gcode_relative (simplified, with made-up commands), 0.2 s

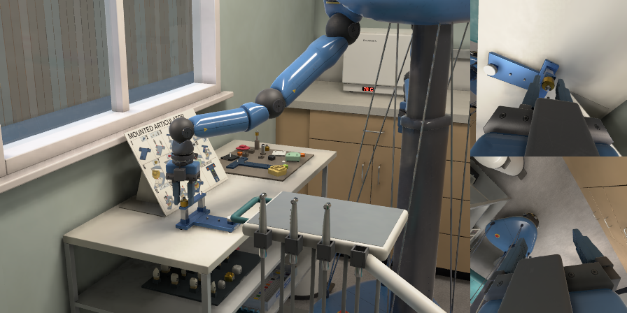R 319 -456 883, 0 0 -100, 0 -100 0, 94. L 117 824 890, 0 0 -100, 72 70 0, 33. Base. Camera -1419 1698 1563, 79 -55 -29, -57 -82 -1

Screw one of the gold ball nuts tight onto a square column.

T2 G91 G1 X0.0 Y0.0 Z0.0 A0.0 B0.0 C22.5 S33.4
